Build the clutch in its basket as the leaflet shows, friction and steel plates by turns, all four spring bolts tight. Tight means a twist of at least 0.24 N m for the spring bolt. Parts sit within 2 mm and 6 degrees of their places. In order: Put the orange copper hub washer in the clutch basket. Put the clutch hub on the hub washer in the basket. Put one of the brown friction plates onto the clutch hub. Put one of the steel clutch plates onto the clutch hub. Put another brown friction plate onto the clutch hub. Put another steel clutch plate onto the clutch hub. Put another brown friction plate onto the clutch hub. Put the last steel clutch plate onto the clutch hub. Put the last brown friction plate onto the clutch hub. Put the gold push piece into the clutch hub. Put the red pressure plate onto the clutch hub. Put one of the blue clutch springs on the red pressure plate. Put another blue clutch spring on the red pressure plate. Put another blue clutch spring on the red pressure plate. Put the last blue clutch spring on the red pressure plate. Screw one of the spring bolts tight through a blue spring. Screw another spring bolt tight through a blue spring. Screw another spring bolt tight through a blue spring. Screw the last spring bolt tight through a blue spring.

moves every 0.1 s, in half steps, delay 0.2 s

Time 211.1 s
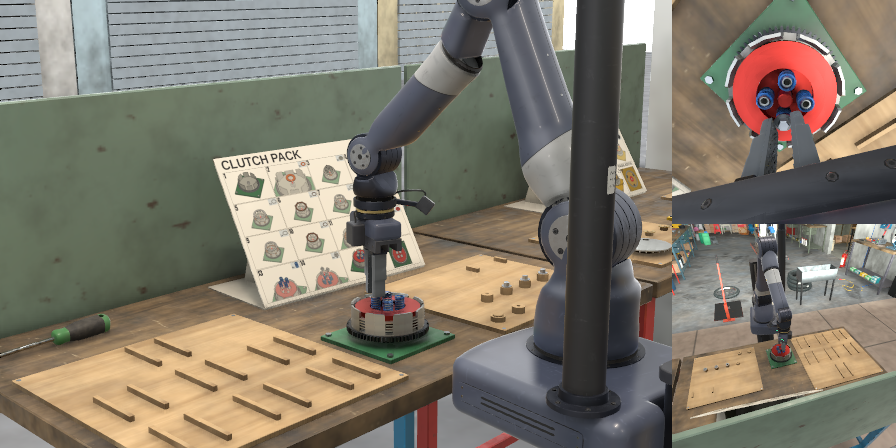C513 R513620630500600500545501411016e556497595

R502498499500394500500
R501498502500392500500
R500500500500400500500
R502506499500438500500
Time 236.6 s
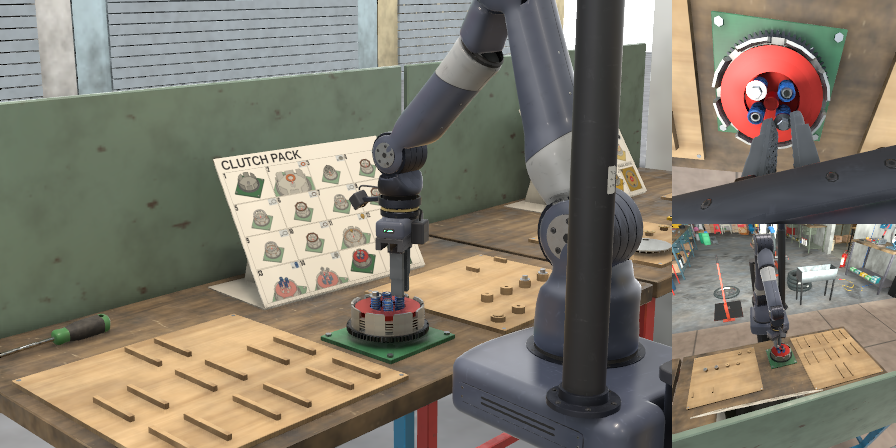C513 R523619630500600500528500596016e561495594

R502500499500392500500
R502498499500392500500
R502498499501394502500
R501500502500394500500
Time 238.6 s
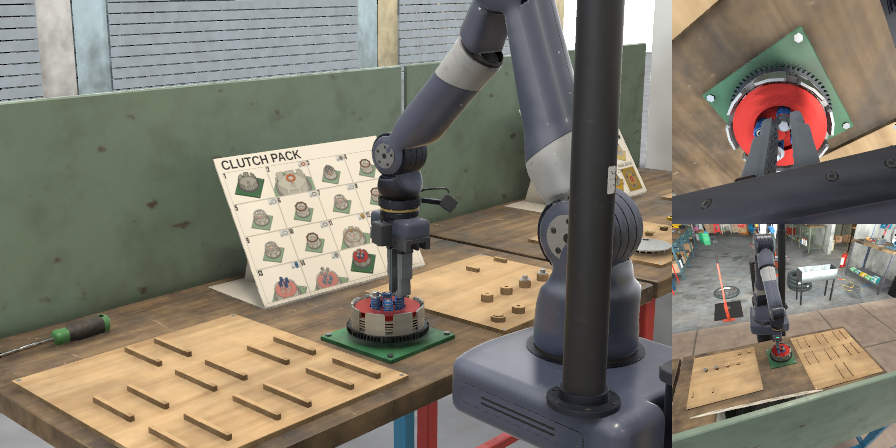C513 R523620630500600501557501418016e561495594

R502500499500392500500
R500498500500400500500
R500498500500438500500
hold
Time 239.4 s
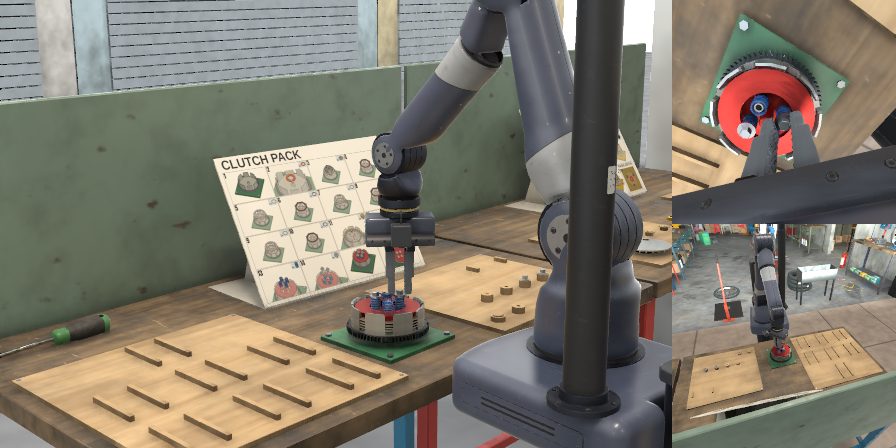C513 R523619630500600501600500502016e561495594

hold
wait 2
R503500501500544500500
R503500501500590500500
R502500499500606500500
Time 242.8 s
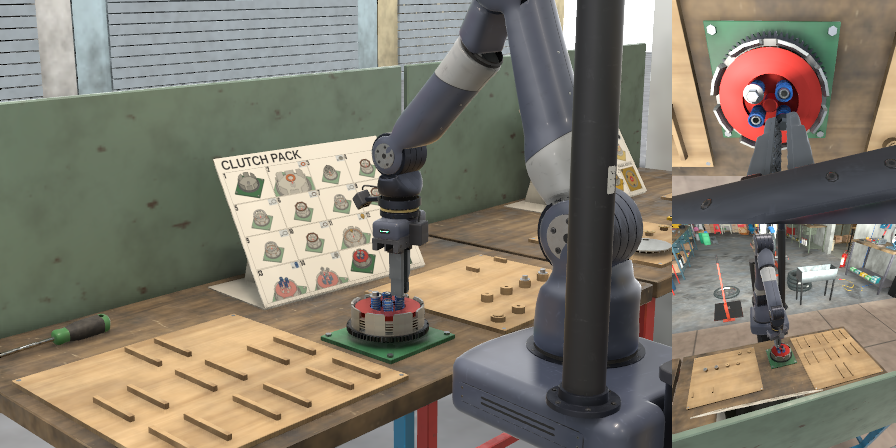C513 R523620630500600501548500588011e561495594

R502498499500492500500
R502498499500456500500
R502500499500416500500
R502500499500396500500
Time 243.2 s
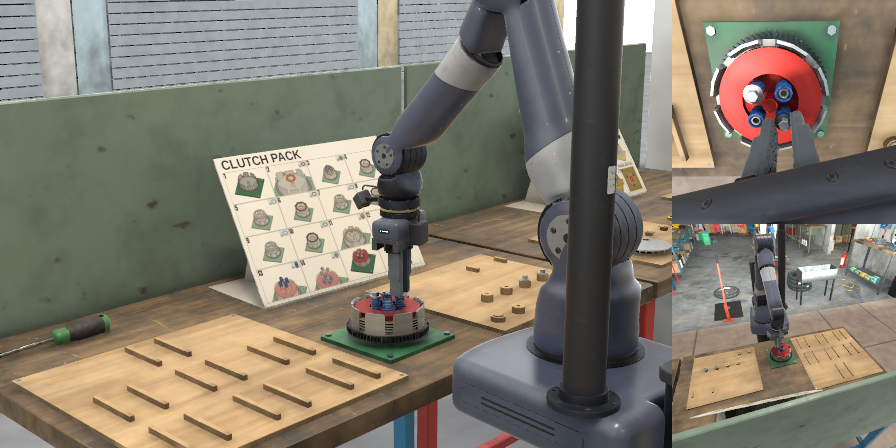C513 R523620630500600500547499588016e561495594

R501500502500392500500
R501498502500394500500
R502498499500392500500
R502500499500392500500
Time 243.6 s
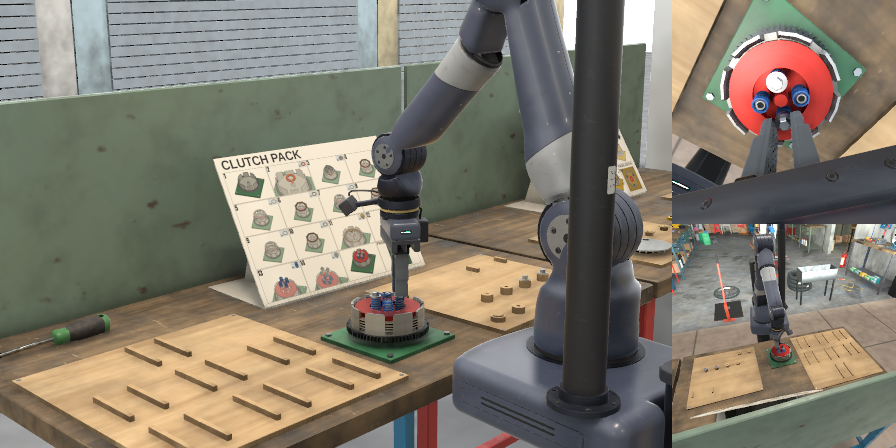C513 R523620630500600501478499598016e561495594

R502500499500394500500
R502500499498394501500
R502498499498392501500
R501498502500392500500
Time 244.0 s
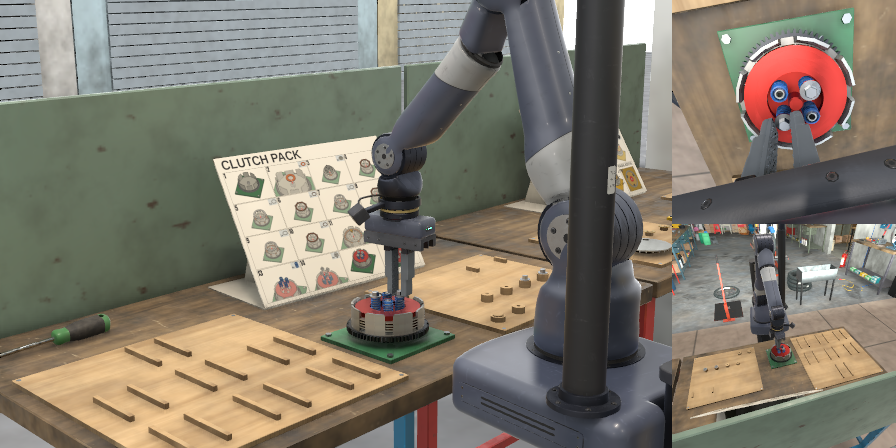C513 R523620630500600501415500552016e561495594

R501500502500392500500
R500500500500392500500
R502500499500394500500
R502498499500394500500
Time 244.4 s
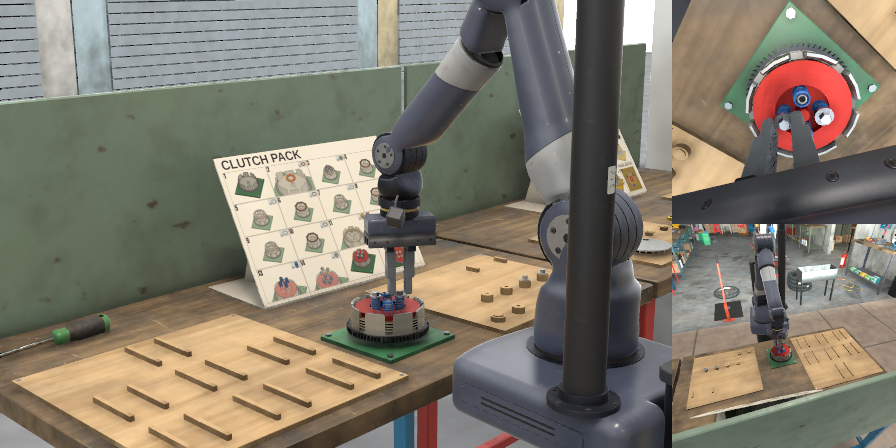C513 R523620630500600500406500465016e561495594

R502500499500392500500
R502500499500392500500
R502500499500392500500
R502498499500392500500
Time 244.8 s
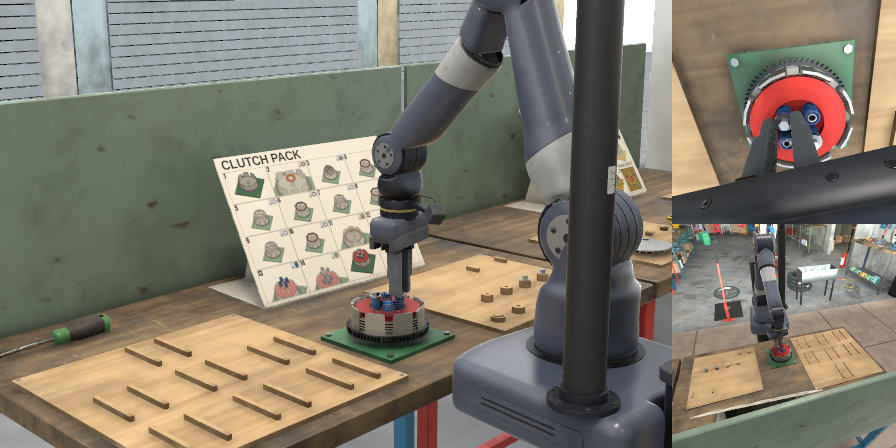C513 R523620630500600500451500413016e561495594

R501498502500394500500
R501500502500392500500
R502500499500394500500
R502500499500394500500
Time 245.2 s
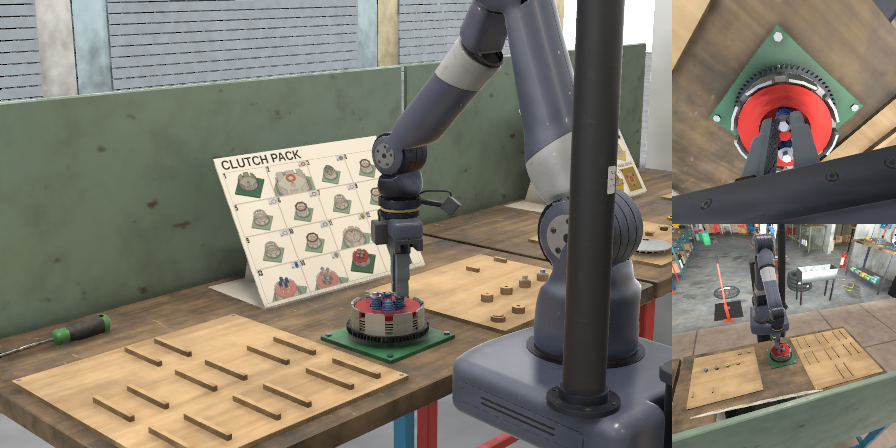C513 R523620630500600500530500405016e561495594

R502498499501392502500
R500498500501392502500
R502498499500400500500
R503500501500438500500
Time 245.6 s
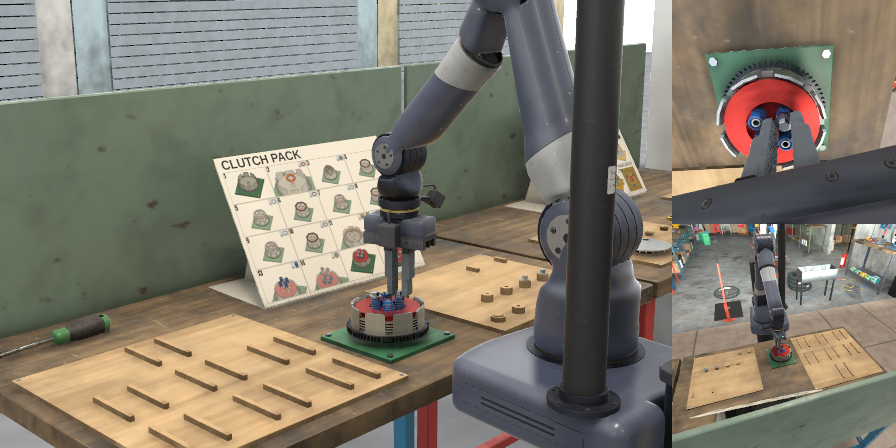C513 R523620630500600500589500455016e561495594

R503500501500478500500
hold
R500500500500500500484
hold
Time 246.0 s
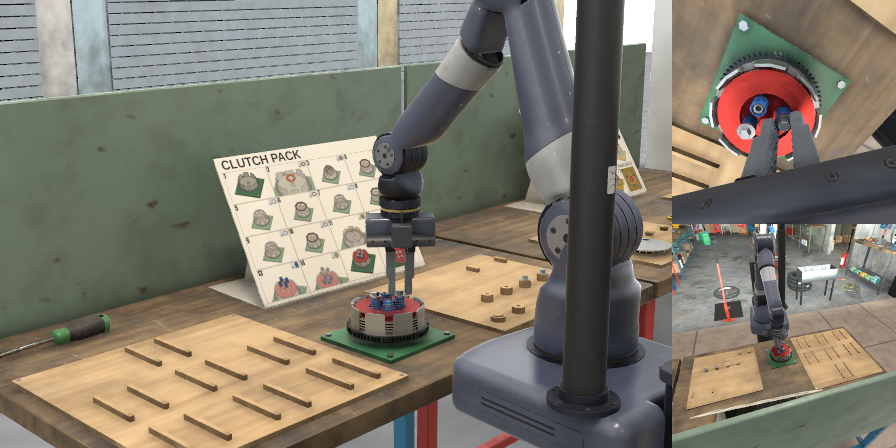C513 R523620630500600500600500501016e561495594

hold
hold
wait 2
R502498499500544500500
R502500499500590500500
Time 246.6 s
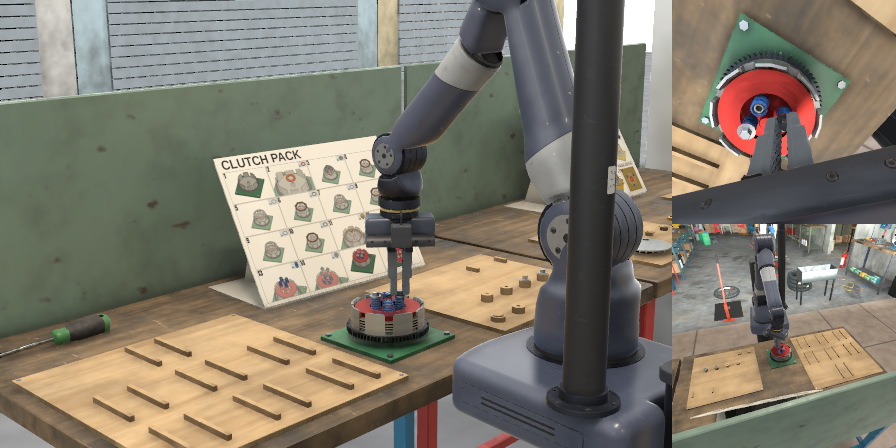C513 R523620630500600500600500502009e561495594

R502500499500606500500
R502500499500606500500
R502500499500606500500
R502500499500606500500
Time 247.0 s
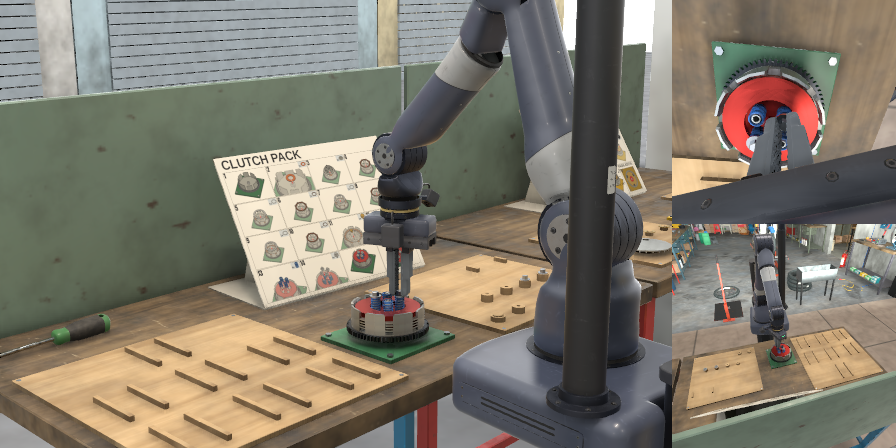C513 R523620630500600500587501451009e561495594

R502500499500608500500
R502500499500608500500
R500500500500606500500
R500500500500606500500
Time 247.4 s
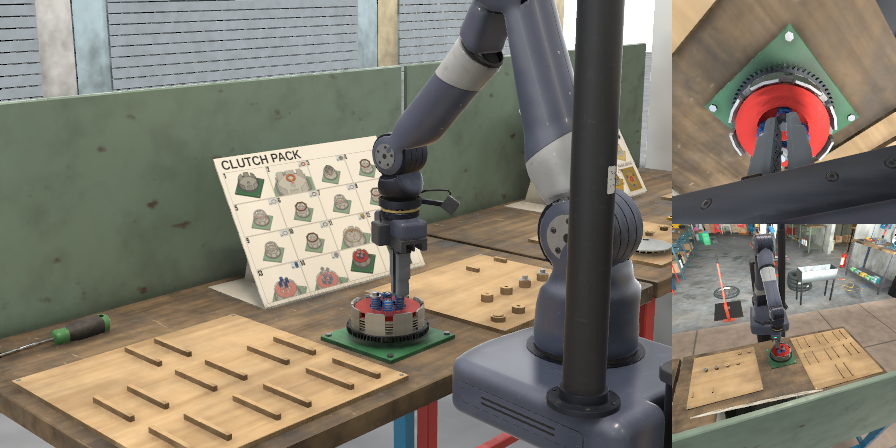C513 R523620630500600501526501403009e561495594

R500500500500608500500
R503500501500608500500
R503500501501606502500
R502498499501606502500
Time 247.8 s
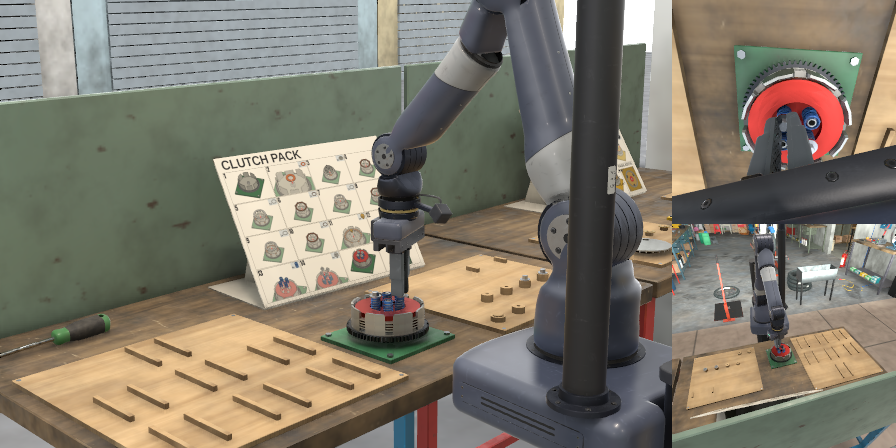C513 R523620630500600501448501414009e561495594

R500498500500606500500
R503498501500606500500
R503500501500606500500
R503500501500606500500
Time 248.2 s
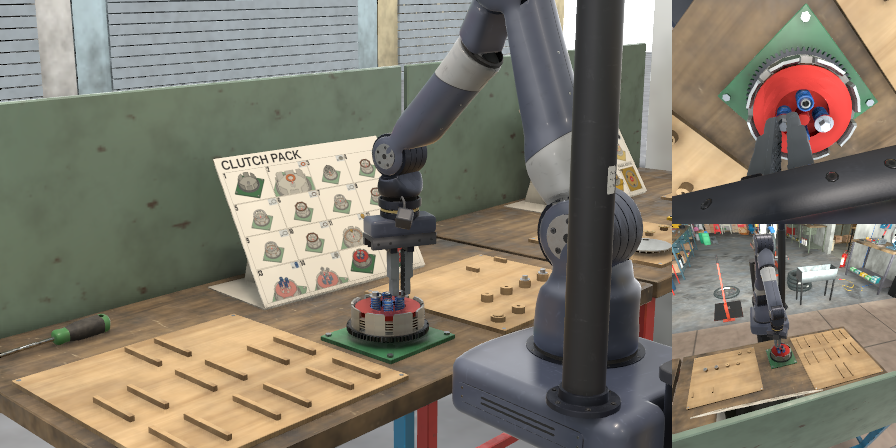C513 R523620630500600501403500478009e561495594

R502498499500606500500
R502498499500606500500
R503500501501608502500
R503500501501608502500
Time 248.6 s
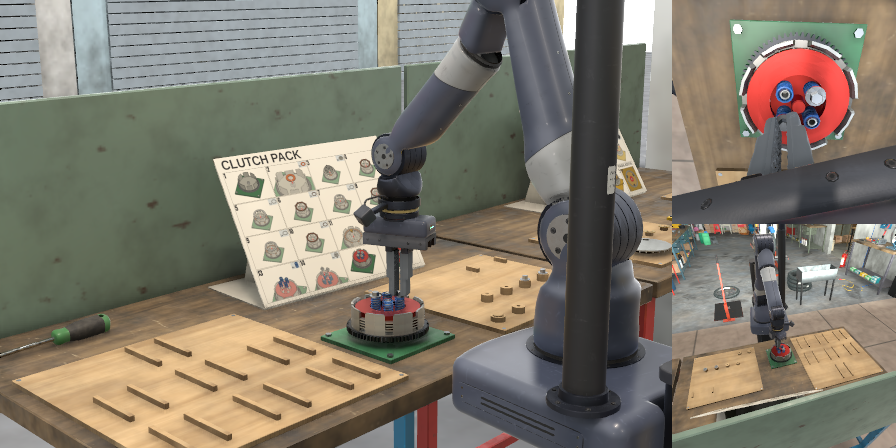C513 R523620630500600501416500554009e561495594

R503498501500608500500
R502498499500606500500
R502498499500606500500
R502498499500600500500
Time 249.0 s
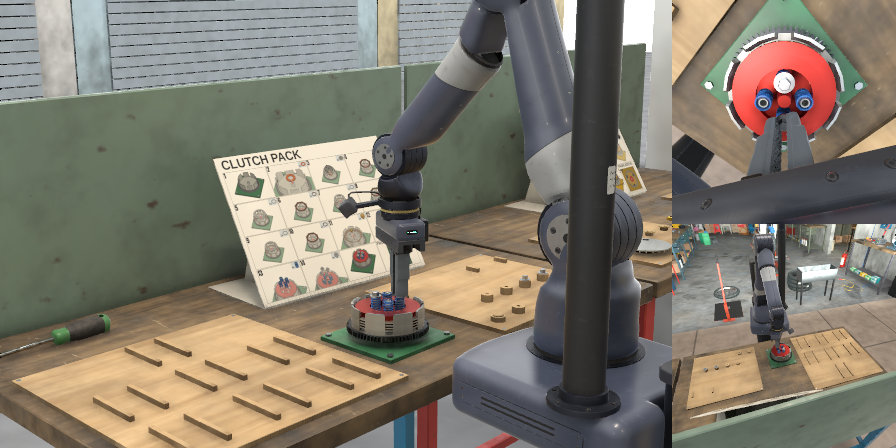C513 R523620630500600501481499598009e561495594

R502498499500566500500
R502498499500528500510
R502498499500508500507
hold
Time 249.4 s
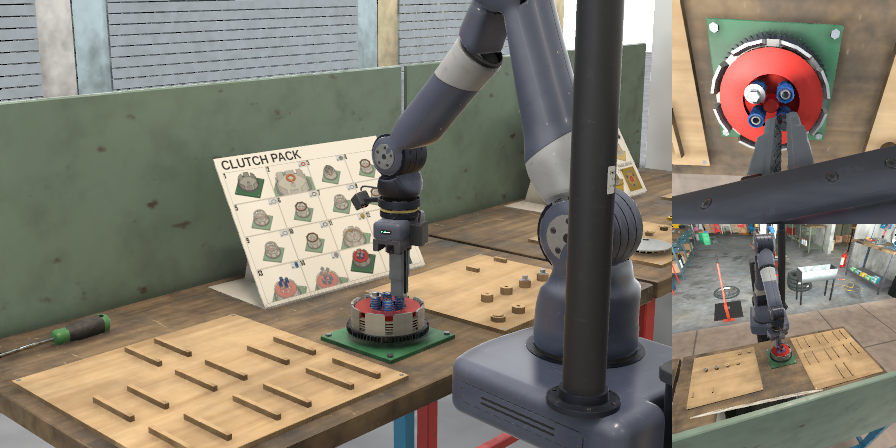C513 R523620630500600501546499589009e561495594

hold
R503500501500492500500
R503500501500454500500
R502500499500414500500
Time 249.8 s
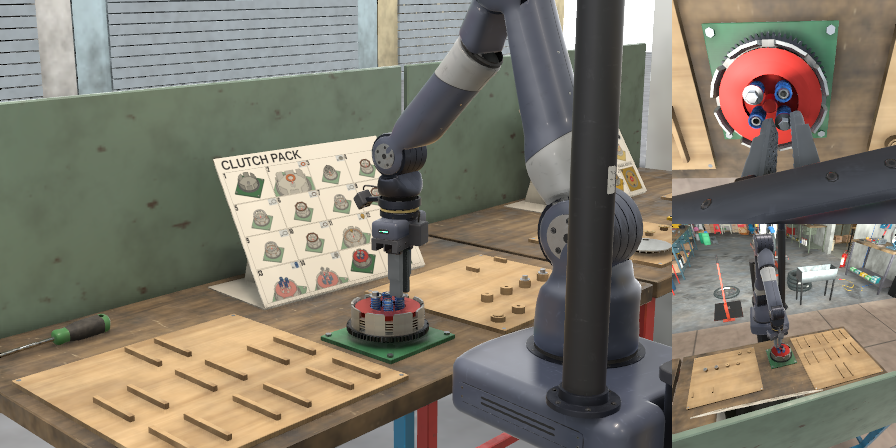C513 R523620630500600501550499587016e561495594

R502500499500396500500
R500500500500394500500
R500498500500394500500
R502498499500392500500
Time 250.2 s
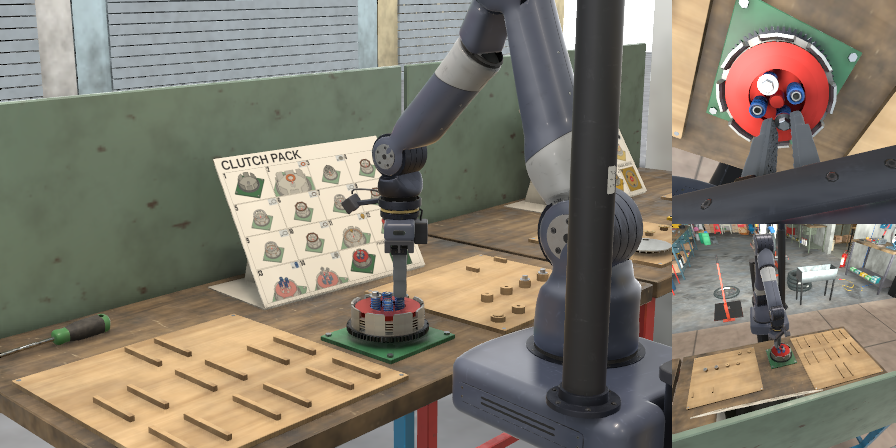C513 R523620630500600501498499600016e561495594

R502500499500394500500
R503500501500394500500
R501500502500392500500
R502498499500392500500
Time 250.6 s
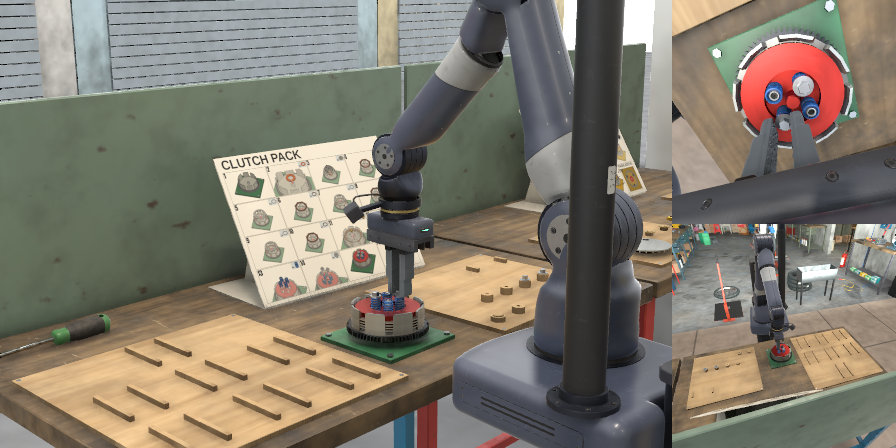C513 R523620630500600501421499561016e561495594

R502498499500392500500
R502500499500392500500
R500500500500392500500
R500500500500394500500
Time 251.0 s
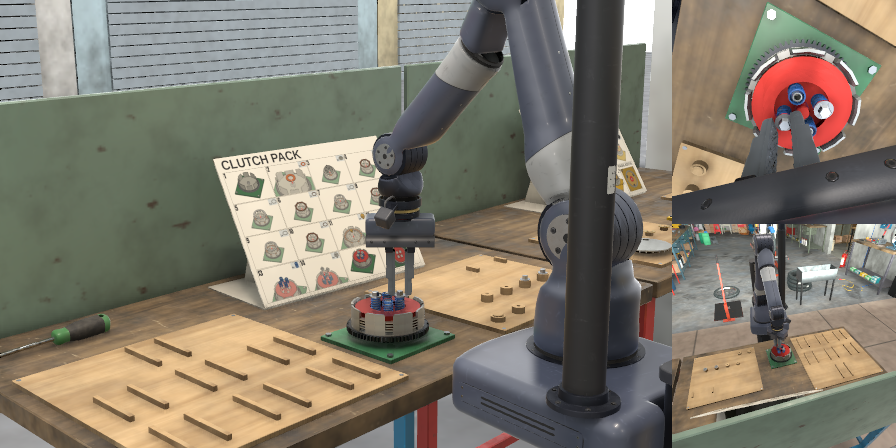C513 R523620630500600501401500485016e561495594

R502498499500394500500
R503498501500392500500
R503500501500392500500
R502500499502394499500
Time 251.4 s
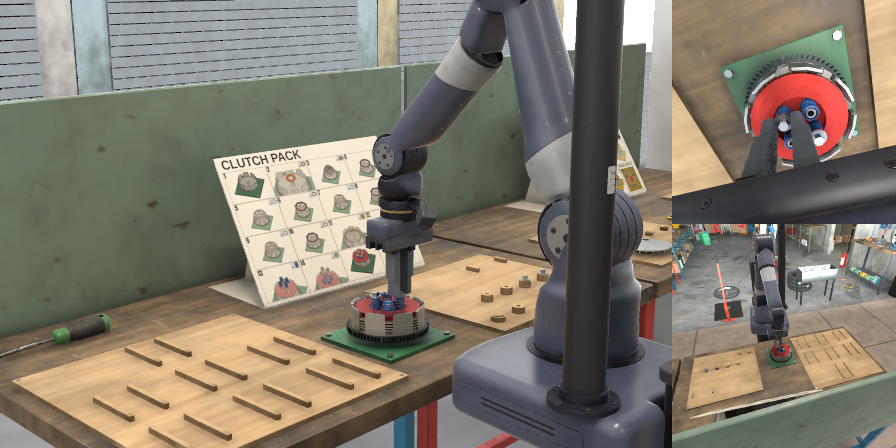C513 R523620630499600501434500425016e561495594

R502500499502392499500
R500498500500392500500
R500498500500392500500
R502500499500392500500
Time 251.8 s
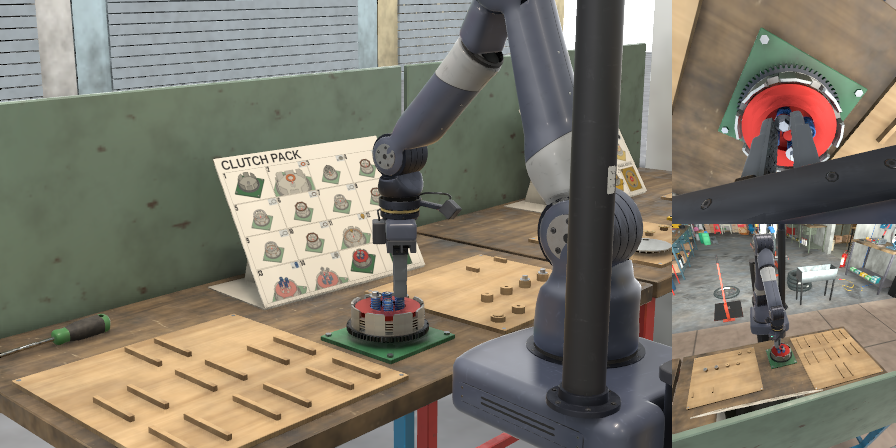C513 R523620630500600501519501402016e561495594

R502500499500392500500
R503500501500394500500
R503498501500392500500
R502500499500400500500
